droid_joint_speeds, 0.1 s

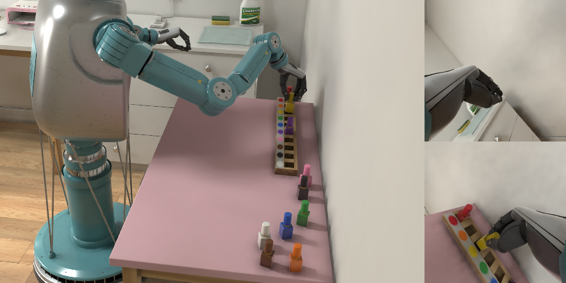R joints 70 20 -44 80 24 -85 43, 682 -180 843, 0 0 -100, 99 -15 0, 9, tips 15 35 124, 22 60 125, 4 59 125. L joints 20 88 -53 138 -47 -60 118, 476 337 854, 71 1 -71, -71 -1 -71, 0, tips 14 -43 124, 21 -53 125, 4 -49 125. Torso joints 197. Base. Camera -112 -1529 1560, 31 81 -51, 94 -34 3

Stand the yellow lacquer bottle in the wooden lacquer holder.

[0.01, -0.02, 0.00, -0.01, -0.05, -0.04, 0.08, 1.00, 0.000, 0.000, 0.000, 0.000, 0.000, 0.000, 0.000, 0.000, 0.000, 0.00, 0.00, 0.00, 0.00, 0.00, 0.00, 0.00, 1.00, 0.000, 0.000, 0.000, 0.000, 0.000, 0.000, 0.000, 0.000, 0.000, 0.000, 0.000, 0.000, 0.00]
